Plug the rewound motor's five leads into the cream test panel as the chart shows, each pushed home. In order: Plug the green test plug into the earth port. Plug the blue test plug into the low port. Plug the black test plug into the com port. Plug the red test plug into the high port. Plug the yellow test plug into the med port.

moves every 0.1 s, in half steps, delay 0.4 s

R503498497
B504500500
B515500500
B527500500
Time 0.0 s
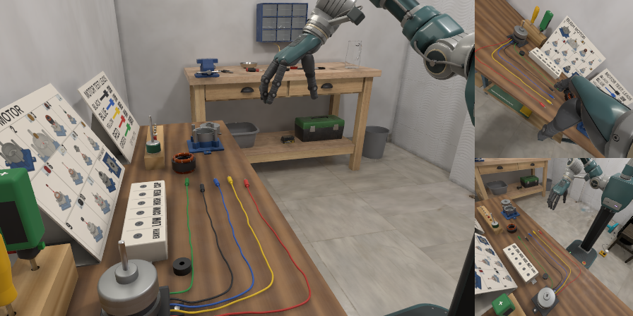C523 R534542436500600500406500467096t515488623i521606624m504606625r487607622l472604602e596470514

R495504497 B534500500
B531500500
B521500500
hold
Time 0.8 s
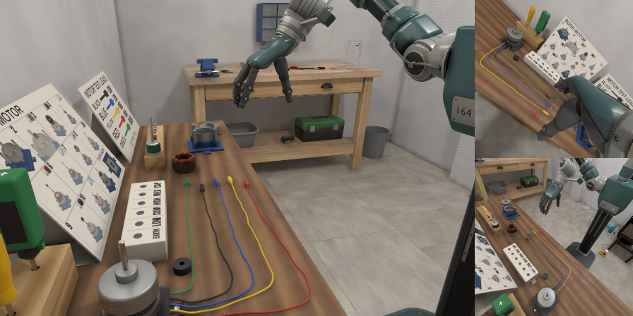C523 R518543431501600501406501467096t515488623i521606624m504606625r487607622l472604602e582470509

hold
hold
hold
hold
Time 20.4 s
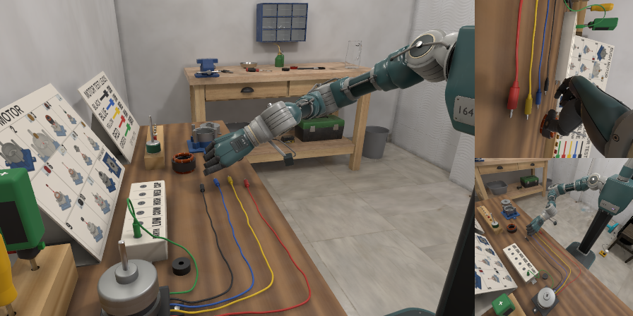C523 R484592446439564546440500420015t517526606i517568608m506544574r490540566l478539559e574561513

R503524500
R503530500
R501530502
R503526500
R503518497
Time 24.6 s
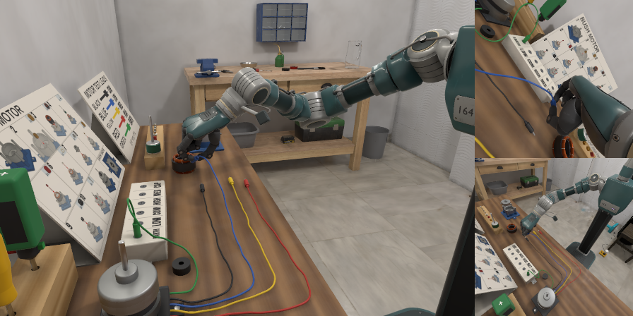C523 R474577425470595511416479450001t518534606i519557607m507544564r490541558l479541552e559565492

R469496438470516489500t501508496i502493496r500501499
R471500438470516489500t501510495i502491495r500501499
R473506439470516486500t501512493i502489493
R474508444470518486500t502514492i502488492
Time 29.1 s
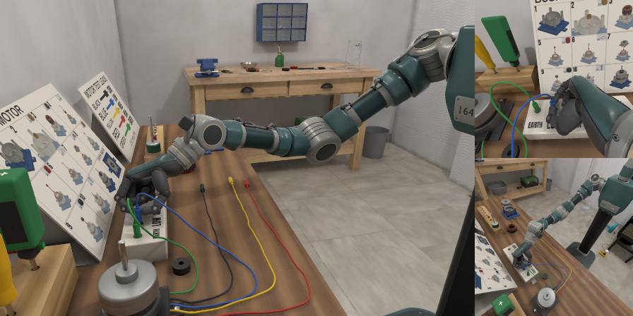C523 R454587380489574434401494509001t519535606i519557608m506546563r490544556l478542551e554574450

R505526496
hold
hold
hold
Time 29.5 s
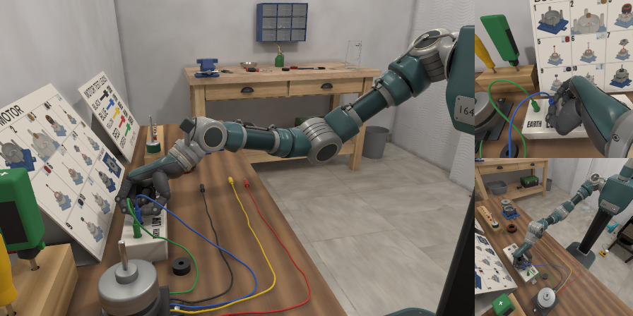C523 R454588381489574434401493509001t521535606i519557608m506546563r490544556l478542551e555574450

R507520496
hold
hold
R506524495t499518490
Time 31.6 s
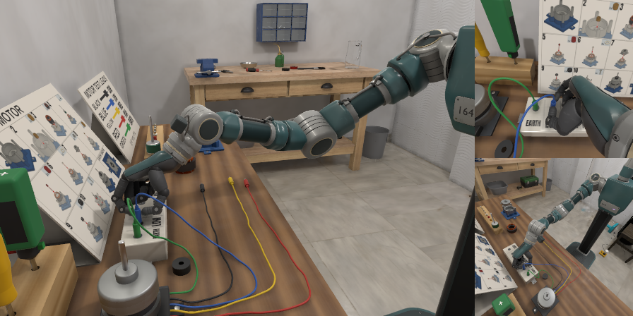C523 R454586381493587452400496508007t518531606i518562608m506545564r490543557l478541551e550569448

R503492497530500496500r500501503
R502498499525500495500r500500502l501499502
R502498499513502497500l500500502
R504498499t500499500
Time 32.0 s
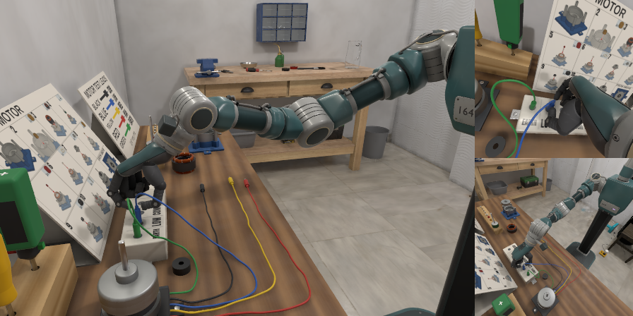C523 R454583381497597477400499509009t518530606i518564608m507544571r490540563l478539556e546559441

hold
hold
hold
hold
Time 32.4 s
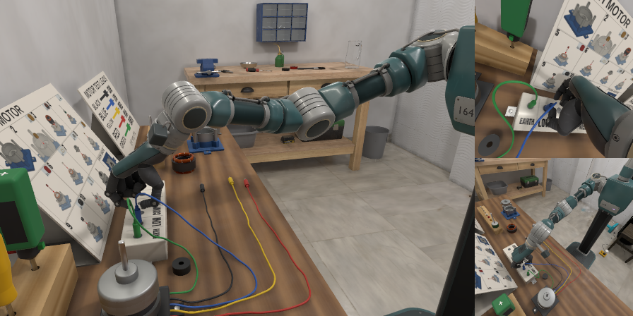C523 R454583382499600491400500509008t517531606i518564608m507544574r490541566l479538559e544552435

R503500497
R503500495
hold
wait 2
R501498502t500502500i500497500
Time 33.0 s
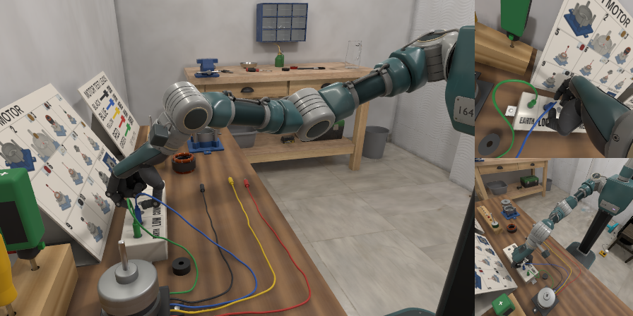C523 R454583382499600491400500509009t517530606i518564608m507544574r490541566l479539559e544552435

R500498503t500505500i500495500
Ri500495500
Ri501495500
Ri501495500
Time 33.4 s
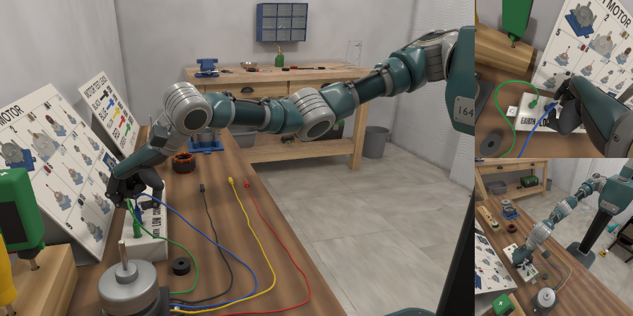C523 R454583381499600491400500509009t517530606i518564608m507544574r490541566l479539559e544552435

Rt500501500i501495500
Rt500502500i500495499
Rt500503500i500495499
R504502499t500501500i500499500
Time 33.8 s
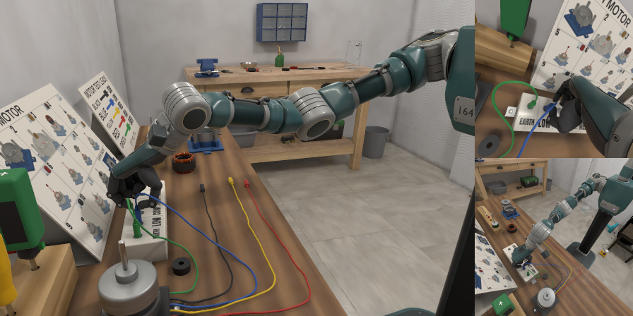C523 R453583382499600491400500509001t517535606i518558608m507544574r490541566l479539559e544552435

R504506499t501506496i501493496m500500499r500500499l500501499
R504510499t502514492i503486491m500500497r500500497l501501498
R504514499t503519488i504481487l501501497
R506520500m500500497r500500497
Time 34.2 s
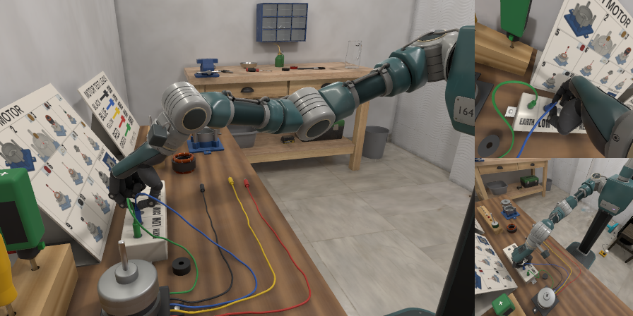C523 R453583382499600491400500509000t517536607i519554608m507544574r490541566l479539559e544552435

R506526500502500499500m500500497r500500497l500500498
R504528502m500500497l500500498
R506530500m500500497r500500497l500500498
hold
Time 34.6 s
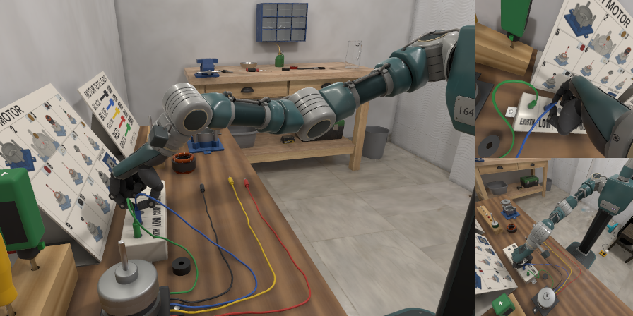C523 R453584381498600491400499509000t517536606i519554608m507544571r490541563l479540557e544552435

Rm500500497r500500497l500501498
hold
Rm500500497r500501498l500501498
R506522500i504482487
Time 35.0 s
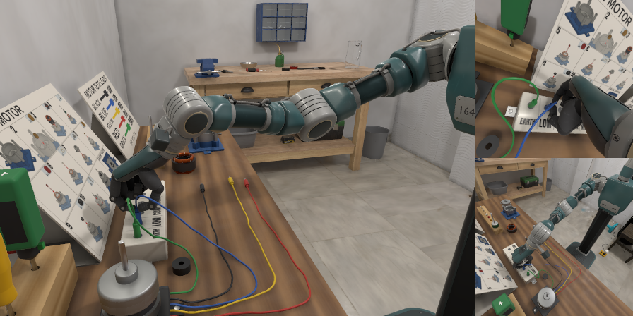C523 R453585382498600490400499509000t517536606i519554608m507544567r490540560l479540554e544553435

R506510498t502514492i503488491m500500501r500500501l500500501
R505500496t501503498i500500497m500500506r499500504
R505498496t500495501i499509500r500499504l500499504
Rt500493501i498511500r500499507
R506490500506498500500t500492502m500499504
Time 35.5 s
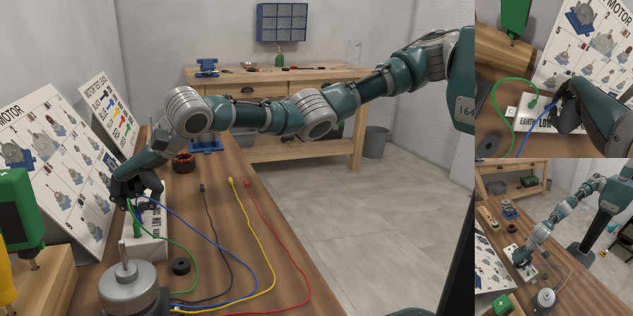C523 R453585382498600491400499509000t517536606i519554608m507544564r491541557l478541552e544553435

R506480508508498501500t500496501i499504501m499499504r500501503l500500502
R510468518514496501500t500499500m499500504r500501501
R513464531521494500500t500501500i500499500l500500502
R521464547530492501500
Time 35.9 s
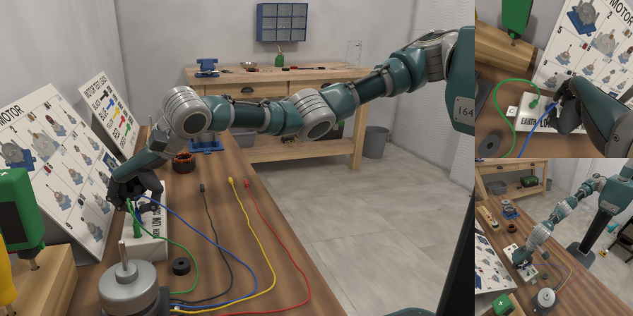C523 R454585381499600492400500509007t517531606i518563607m507544570r490540564l478540556e544552434

R531470565534490500500
R540482579535490502500l501500501e496516564
R544494586537490500500
R547508591537490500500
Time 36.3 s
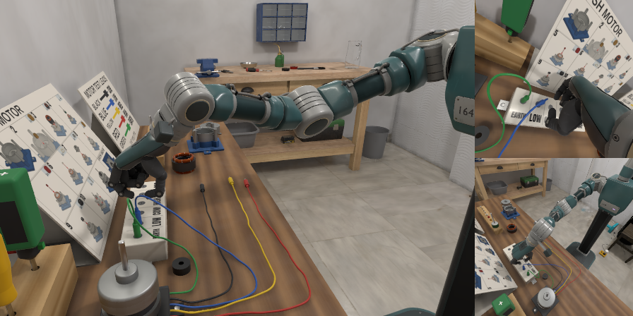C523 R455579387498600504400498505009t517529607i517565608m506543574r490541566l478540558e543551436

R550518591537490500500l500499501
R549528589537490500500
R547534584537490500500
R543542576538492499500
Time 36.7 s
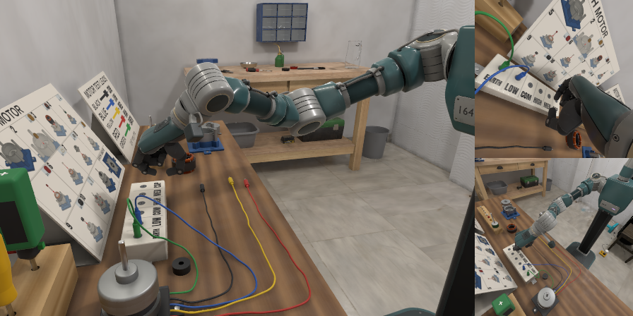C523 R463575405495595530400496497009t517530607i518564608m506543574r490541566l479540559e543555449

R538544564536492499500
R529544547534492500500
R520540530530492501500
R513532515524494501500
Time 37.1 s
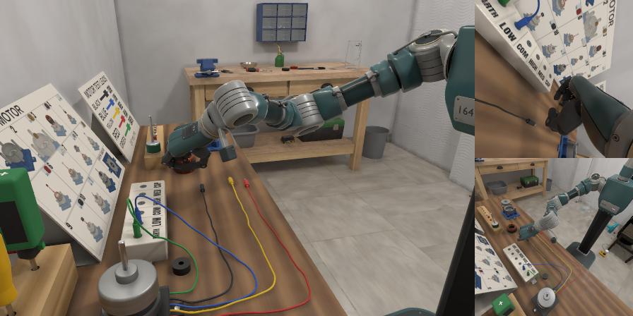C523 R473581425491583554401496489009t517530607i518564608m506543574r490541566l479539560e547561467

R508522506516496500500
R503512500508498501500
hold
hold
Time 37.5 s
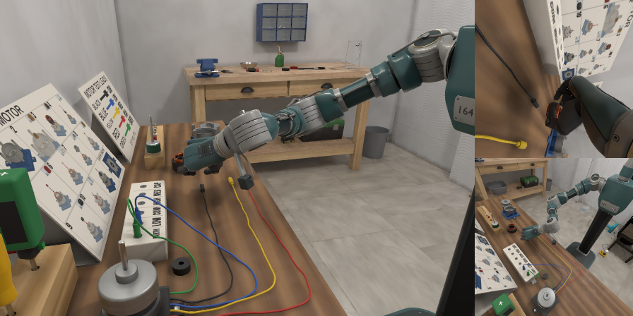C523 R478590435487568572402499483009t517530607i518564608m506543574r490541566l479539560e551565475

hold
hold
hold
R503498500
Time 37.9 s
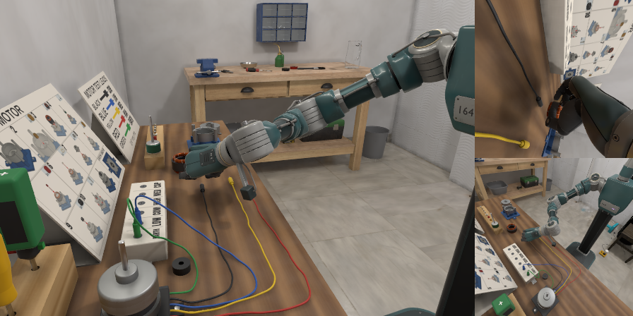C523 R478592436485564575402499481009t517530607i518564608m506543574r490541566l479539560e552566475

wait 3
R502502499
R502506499e497496503
R503516500
R501524502500500500500
R503532500
R504534499
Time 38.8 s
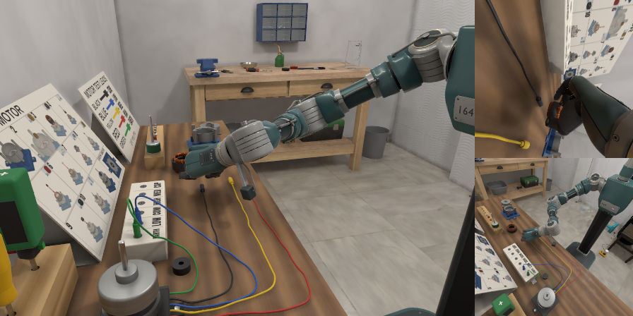C523 R478593436486564575402500481009t517530607i518564608m506543574r490541566l479539560e552566476

R503528500
R502518499
R502508499
Rt501500500
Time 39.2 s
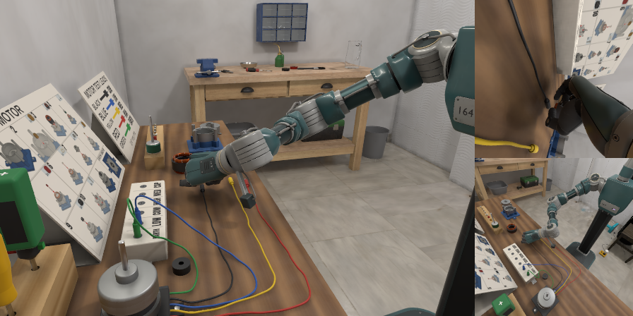C523 R478599436486564575402500481009t517530607i518564608m506543574r490541566l479539560e552567476

hold
hold
Rt501505500i501495500
R503506497
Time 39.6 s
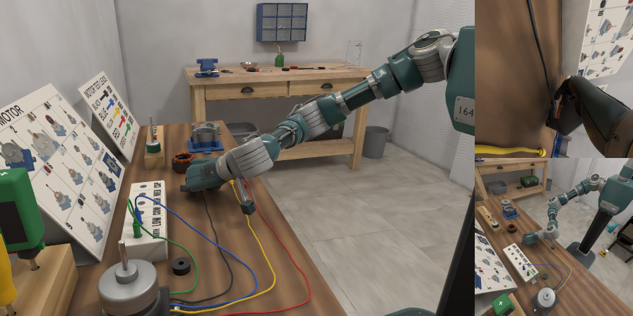C523 R478602436485564575402499482009t517530606i518564608m506543574r490541566l479539560e553568475

R504508499
Ri501495500
hold
Rt501501500i501495500
Rt500502500i500494500
R506508500
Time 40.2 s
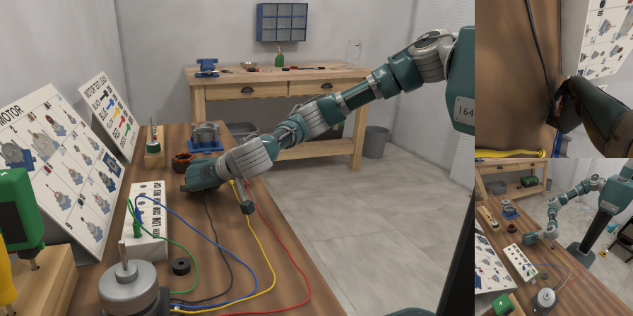C523 R477602436485564575402499482004t517534606i518563608m506543574r490541566l479539560e553568475

R507500502497500497500t500502500i501494499
R505490503492502496500t501500499i501496498
R504468505485502497500t501508494i502490493m500500498r500500498l500501498
R501448502476502499500t502513492i503487492m500500497r500500497l501500497
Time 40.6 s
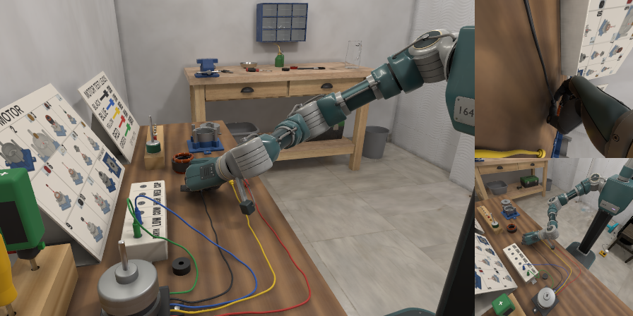C523 R477601436485565575402499481002t517535606i518561608m506543574r490541566l479539560e553568475

R498436494469504500500t501509495i502492495l501500497
R491434486465506498500t501509496i501492496m500500497r500500497l501501497
R485438479463506497500m501500497r499500497l501500498
R480444473463506500500m501500497l500500498
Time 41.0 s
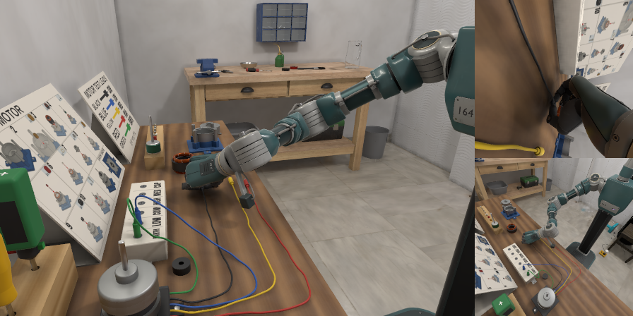C523 R478599437487569571402499482000t518535606i518558608m506543574r490541565l479539559e553567477

R476450465463506500500m500500497r500500497l500500498e486484483
R475454461462506498500e485484479
R473462455462506498500m500500497r500501497l500501498
R472470451462506501500
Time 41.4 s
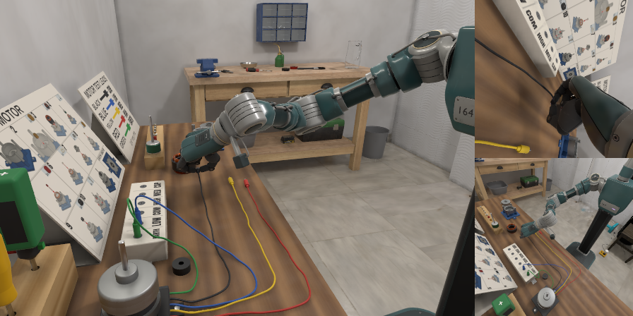C523 R476586434490585552401497486000t518536606i519558608m506543570r490541561l479540555e552564479

R470476449462506501500m500500497l500501498
R469480448463506500500
R468486446463504500500m500501498r500501499l500501499
R469492445462506501500
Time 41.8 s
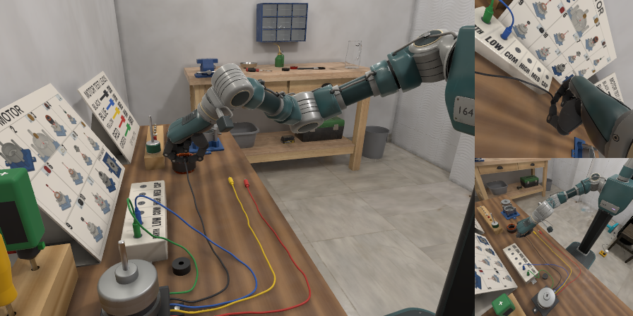C523 R470577425493596526400495492000t518536606i518558608m506543566r490541559l479540553e549561474

R471498446462506501500t501511494i502490495m500501499r500501499
R473502449463506500500t501513492i502488493r499501499
R476508452463506500500t502515491i503486492
R477514454460506499500t502516490i503485490
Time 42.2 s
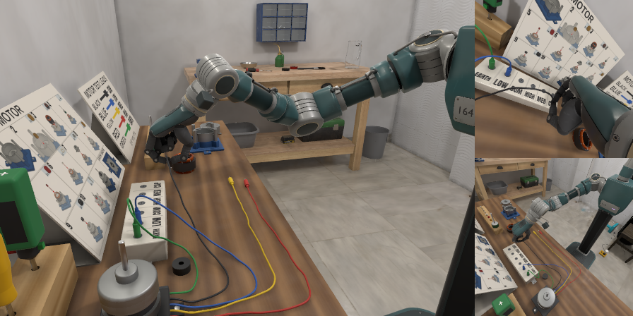C523 R463574412495600498400495497000t518536606i518558608m506544563r490541557l478541551e546561466

R481520459460506499500t502518489i504483489
R485524466463506500500t502519488i504482488
R490526472467506501500t502520488
R493524480472504500500t502520487
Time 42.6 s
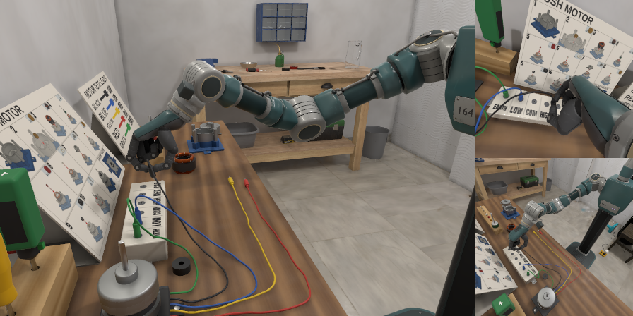C523 R456574400496596471400496503001t518536606i518558608m506545563r490543556l478542551e546562458

R500520487479504500500t502516490i503485491m500501500r500501499l500500499
R502512493484504500500t501511494i502489494m500501499
R503508497t501509495i502491495
R502500499496500501500
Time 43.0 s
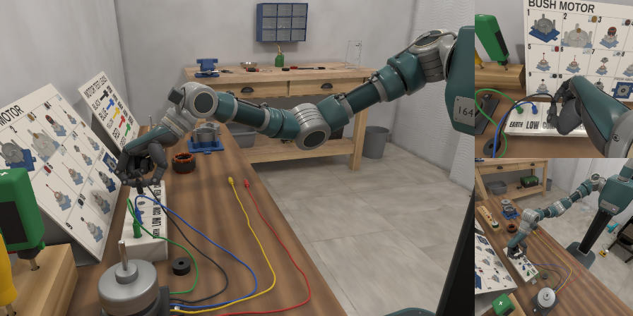C523 R452579392495584446400499507000t518536606i518558608m506545563r489543556l478542551e549566454

hold
hold
R504500499
hold
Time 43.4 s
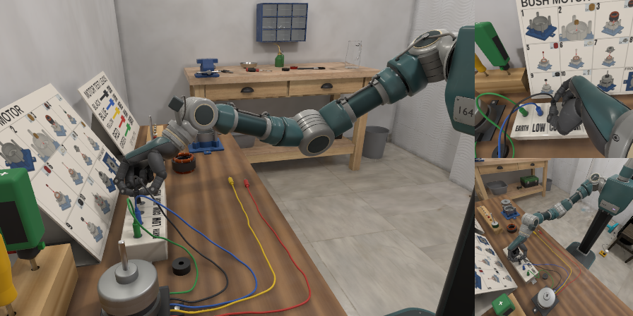C523 R451582389494577436400500509001t518536606i518558608m506546562r490543555l478542550e551570454

hold
R503502500503500503500
R504506502504500505500
R507508502502500506500
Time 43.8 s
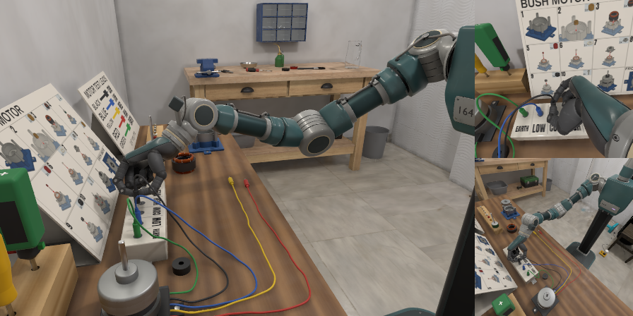C523 R451582389494576436400500509001t518536606i519558608m506546562r490543555l478542550e551570454

R507508502
R503508500
R502506499
R503504497
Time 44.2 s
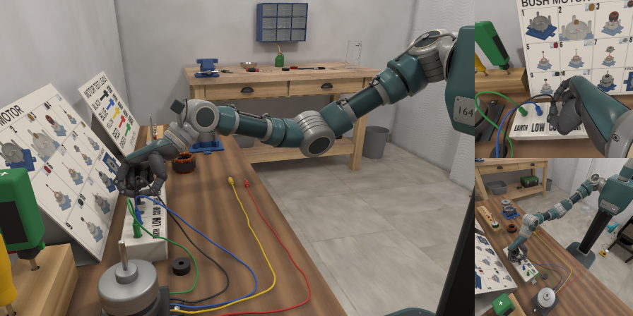C523 R451583390493577437400498509001t518536606i519558608m506546562r490543555l478542550e552571454

R504502499
R504502499
hold
R504504499
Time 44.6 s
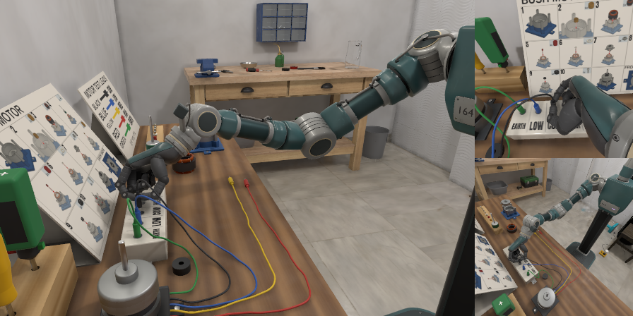C523 R452585390492577437400497509001t518536606i519558608m506546562r490543555l478542550e552572455

Rm500499501l501500501
R504504499
Rt502512493i501489494
R503506500t502514492i501487493
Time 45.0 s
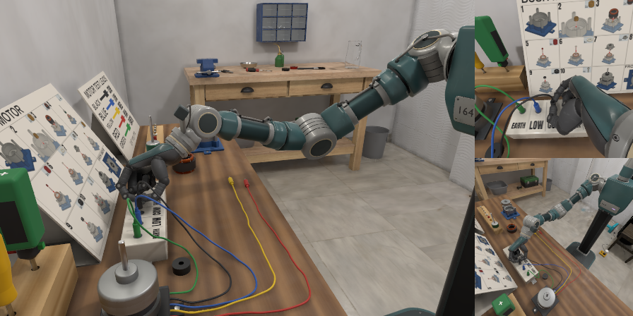C523 R452585390492577437400497509001t518536606i519558608m506546562r490543555l478542550e553572455

Rt502516490i502485491
R504508499t502518489i503483490
Rt503519487i504482488
Rt503520487
